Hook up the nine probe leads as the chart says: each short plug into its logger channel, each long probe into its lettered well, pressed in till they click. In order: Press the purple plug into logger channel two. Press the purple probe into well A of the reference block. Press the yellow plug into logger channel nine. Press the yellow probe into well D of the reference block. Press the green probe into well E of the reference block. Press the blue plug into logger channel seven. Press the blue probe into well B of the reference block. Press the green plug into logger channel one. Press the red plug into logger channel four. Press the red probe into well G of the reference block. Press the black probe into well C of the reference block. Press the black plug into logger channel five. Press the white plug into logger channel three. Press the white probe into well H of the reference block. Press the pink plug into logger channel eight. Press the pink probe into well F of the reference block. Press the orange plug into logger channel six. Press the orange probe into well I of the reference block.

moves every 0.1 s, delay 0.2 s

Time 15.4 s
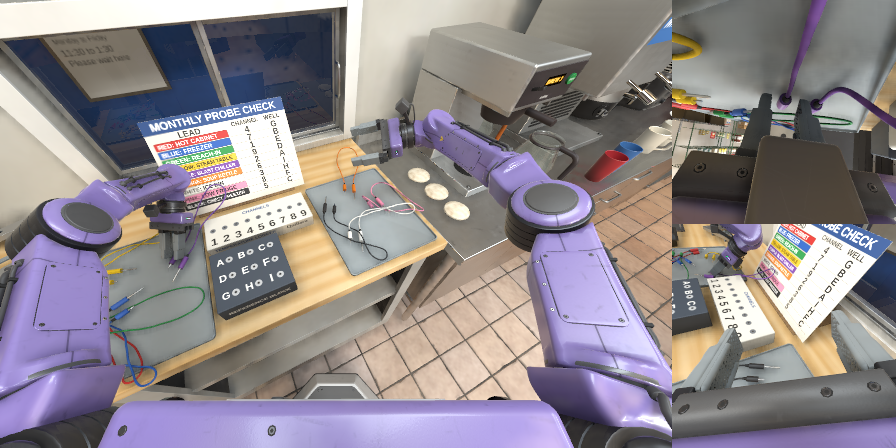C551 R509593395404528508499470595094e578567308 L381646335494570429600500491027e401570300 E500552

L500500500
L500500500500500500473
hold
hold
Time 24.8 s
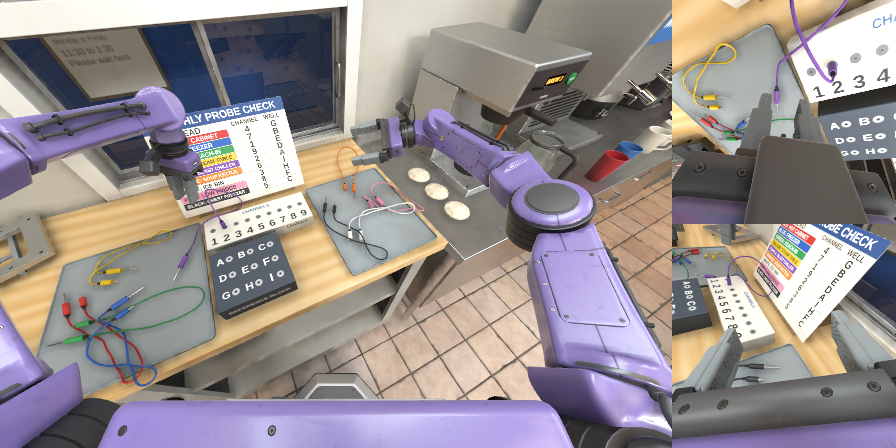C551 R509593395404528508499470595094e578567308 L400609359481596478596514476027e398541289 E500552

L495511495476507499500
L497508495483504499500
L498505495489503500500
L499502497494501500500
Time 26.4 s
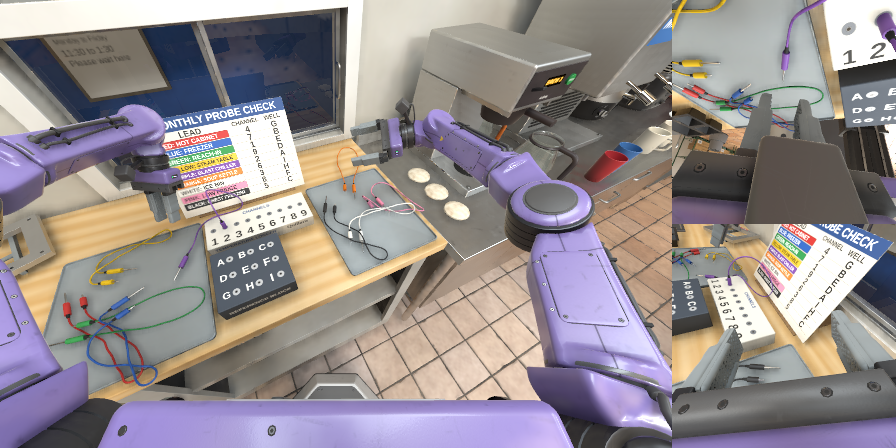C550 R509593395404528508499470595094e578568309 L389616343497591458600500493027e391546285 E500552

hold
L500501500
hold
hold
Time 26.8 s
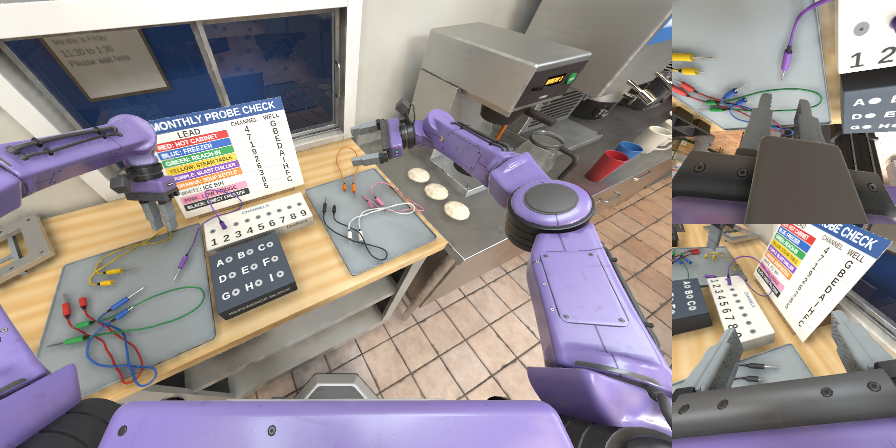C551 R509593395404528508499470595094e578567308 L388618341498591458600500496027e388546283 E500552

hold
hold
L501505492
L500512483
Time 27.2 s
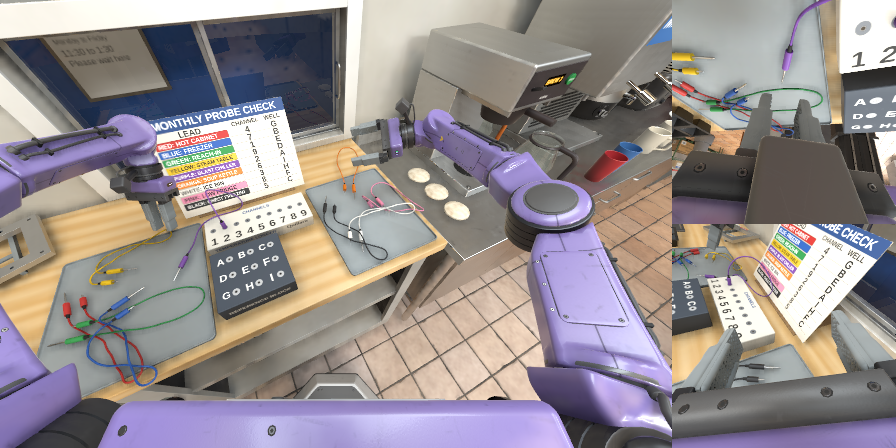C551 R509593395404528508499470595094e578567308 L388618341498591458600500496027e388546283 E500552

L500528477500499500500
L499542478e485514490
L500549485e489520498
L500547492e493521503
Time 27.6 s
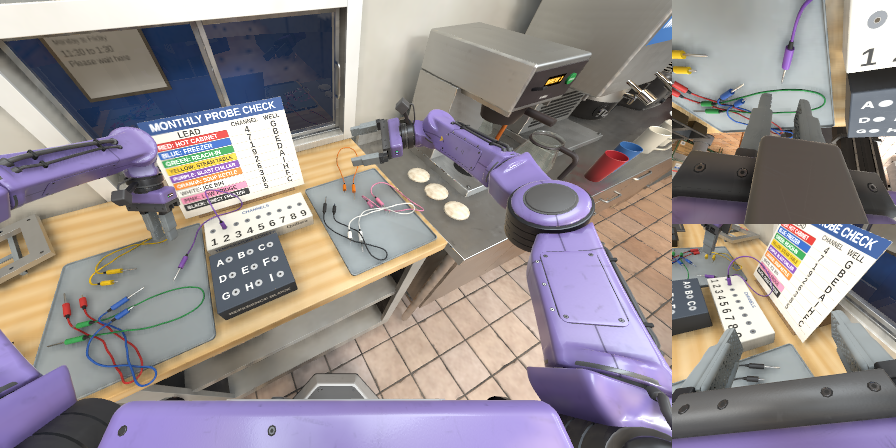C551 R509593395404528508499470595094e578567309 L388627335498591458600500497027e384548280 E500552

L500539497
L500531498
L500522498
L501516499
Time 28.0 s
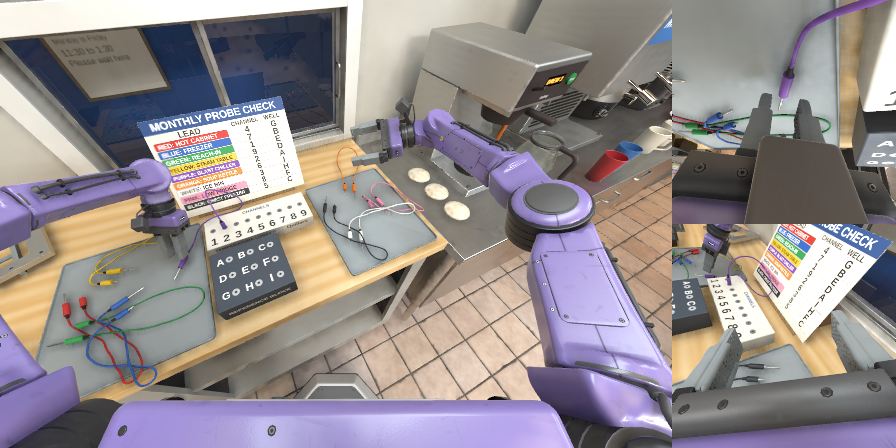C551 R509593395404528508499470595094e578567308 L388642332499590457600500497027e383554281 E500552

L500511500
L500507500
L500503500
hold
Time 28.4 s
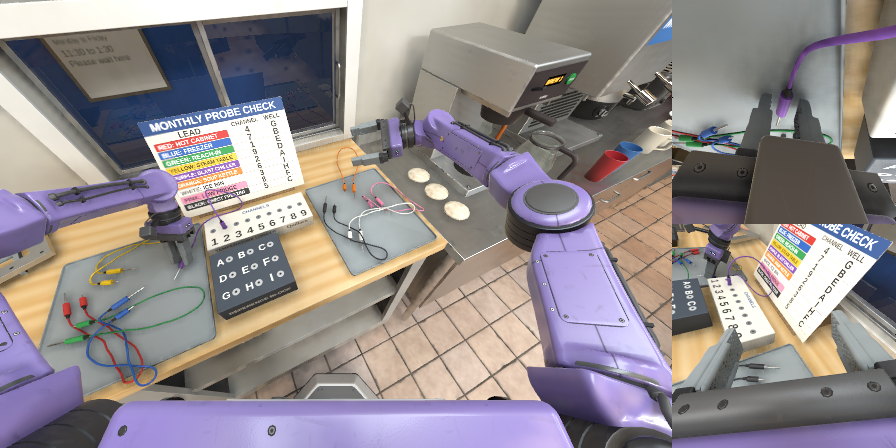C551 R509593395404528508499470595094e578567308 L388647332499591458600500497027e383556282 E500552

hold
L500500500500500500473
hold
hold
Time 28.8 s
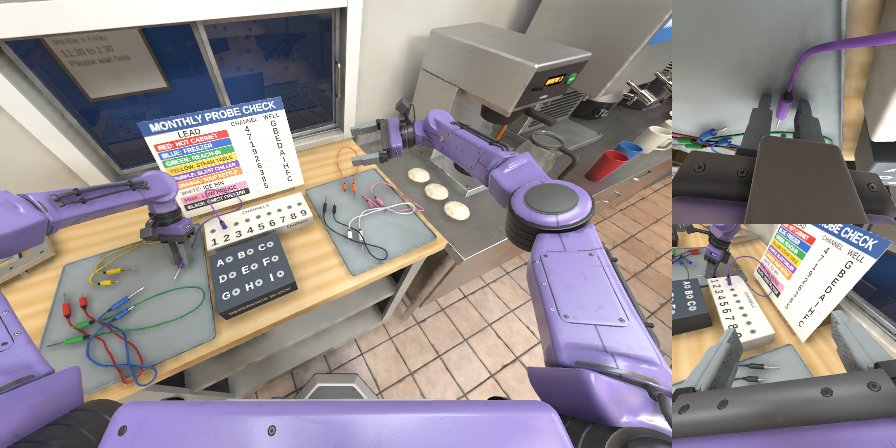C551 R509593395404528508499470595094e578567308 L388647332499591458600500497012e383556282 E500552

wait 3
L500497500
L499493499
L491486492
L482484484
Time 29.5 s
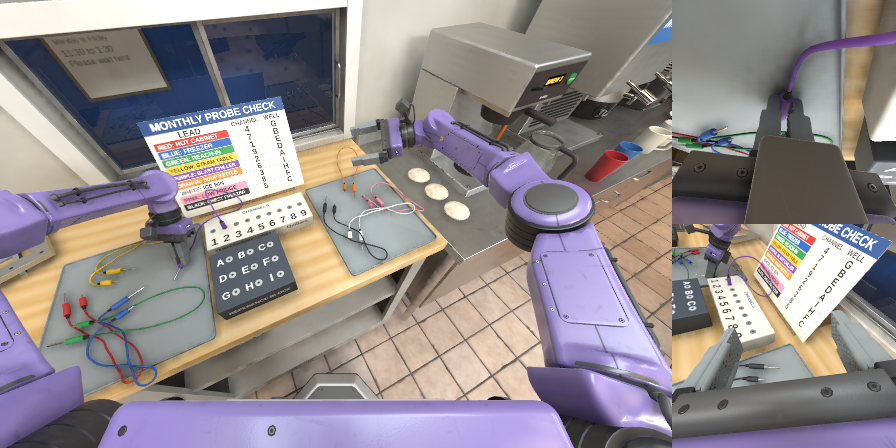C551 R509593395404528508499470595094e578567308 L388646332499591458600500497011e383556282 E500552

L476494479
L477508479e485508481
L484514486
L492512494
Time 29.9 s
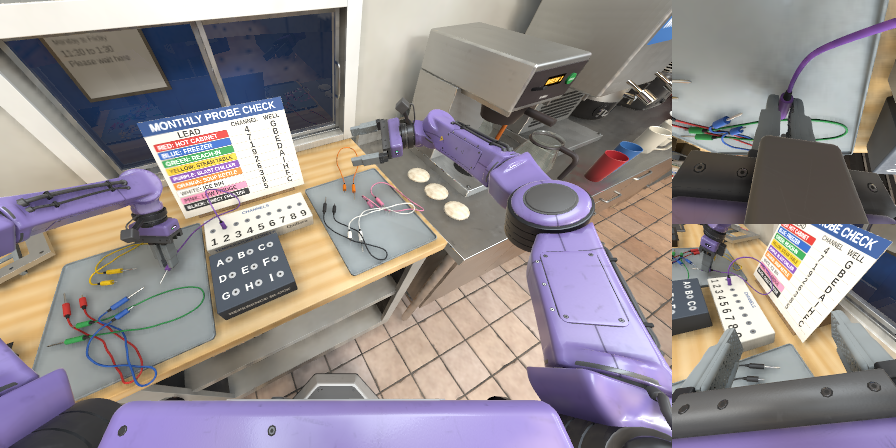C550 R509593395404528508499470595094e578567309 L380644326499591458600500497012e378555275 E500552

hold
L500503500500500500503
hold
L500501500500500500500
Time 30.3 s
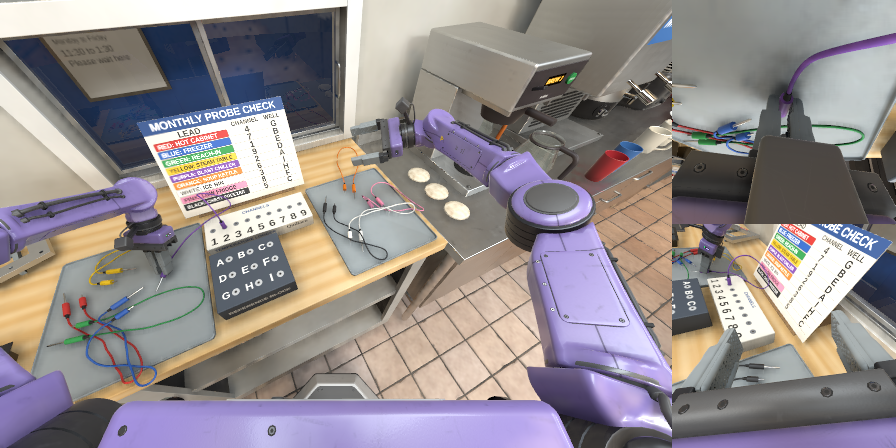C551 R509593395404528508499470595094e578567308 L379646325499591458600500497015e376557274 E500552

L500500500496500500500
L500499500490500500500
L500498501483500501500
L500497502478500501500
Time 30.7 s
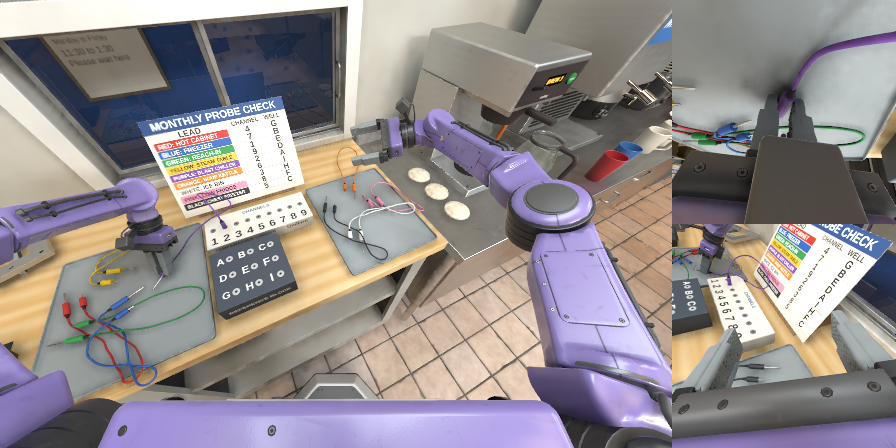C551 R509593395404528508499470595094e578567309 L379646325499588453600500497015e379557277 E500552

L501498502475500501500
L501498502475500501500
L501498501479500501500
L501499501484500501500
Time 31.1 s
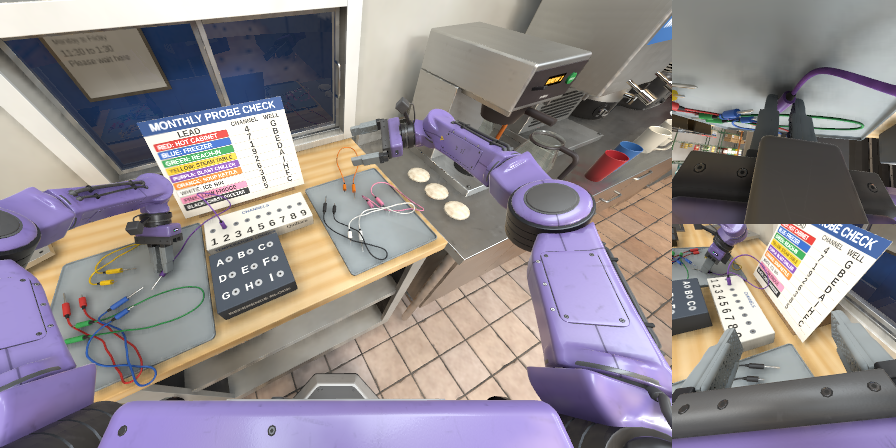C551 R509593395404528508499470595094e578567308 L379646325499571430600500498015e391562292 E500552

L501499500491500500500
hold
hold
hold
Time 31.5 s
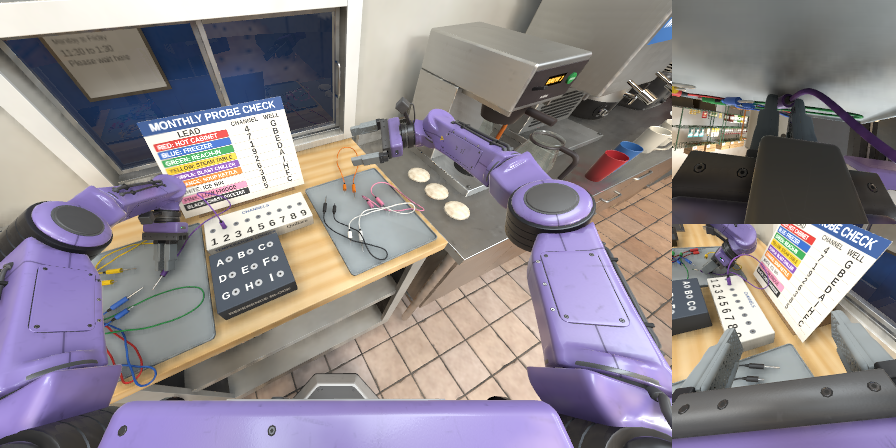C551 R509593395404528508499470595094e578567308 L379645325498560420600500498015e398570299 E500552

L500500500
L500500500500500500506
L500499500
L500498500
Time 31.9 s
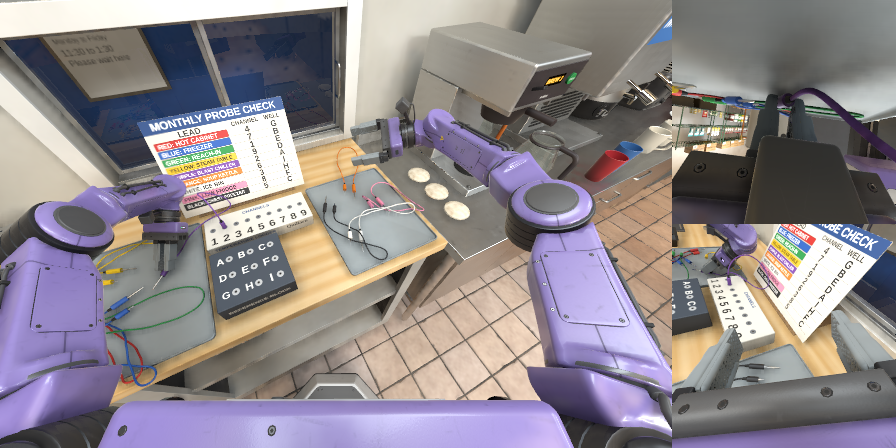C551 R509593395404528508499470595094e578567308 L379645325498560420600500498020e398570299 E500552

L500498502
L500500503
L500502504
L500504503
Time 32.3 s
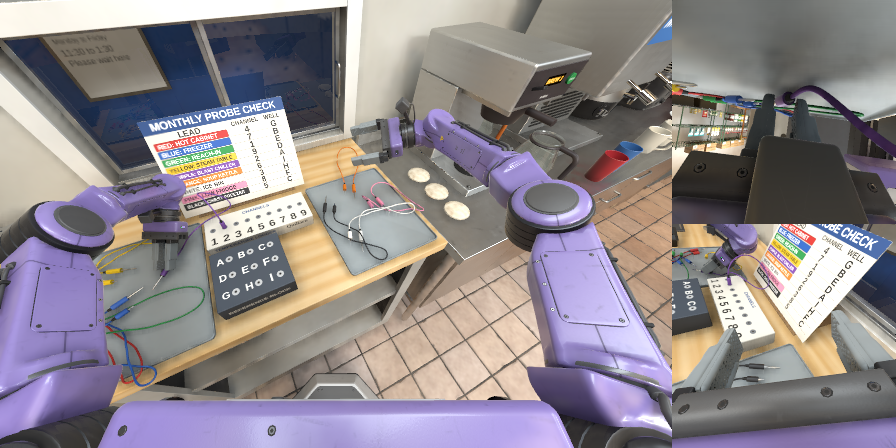C551 R509593395404528508499470595094e578567308 L380645326498560420600500498021e399570299 E500552

hold
hold
hold
L500501500500500500479
